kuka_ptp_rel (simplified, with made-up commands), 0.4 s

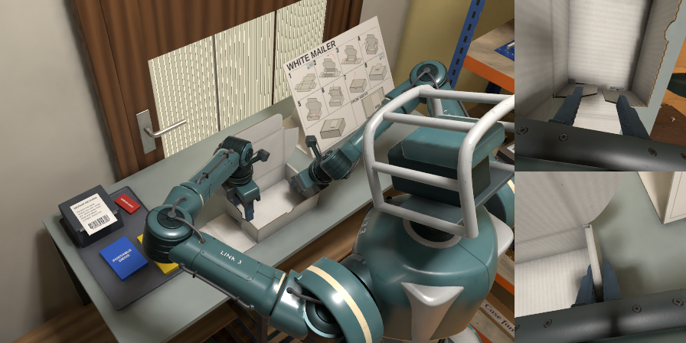R joints 107 30 -125 122 -132 66 -73, 473 -114 34, 60 -1 -80, -1 -100 0, 9. L joints 102 29 -106 96 102 -77 -32, 462 88 74, -2 -6 -100, -99 11 1, 52. Torso joints 393. Base. Camera -205 578 1059, 54 -44 -72, -62 -78 1

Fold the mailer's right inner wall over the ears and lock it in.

R: PTP_REL {A1 -2.83, A2 -0.92, A3 -0.92, A4 -1.53, A5 -2.99, A6 -0.45, A7 1.47}
R: GRIP(7.6)
L: PTP_REL {A1 -0.04, A2 -0.05, A3 0.02, A4 -0.21, A5 0.08, A6 -0.05, A7 -0.16}
L: GRIP(53.0)
